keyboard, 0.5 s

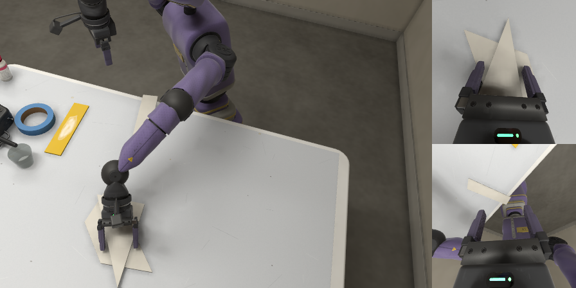R -249 637 750, 0 100 0, -50 0 87, 68. L -163 852 301, 7 71 -70, -99 0 -10, 68. Camera 873, 7 81 59, 100 -9 0

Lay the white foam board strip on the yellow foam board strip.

L> d2 w2
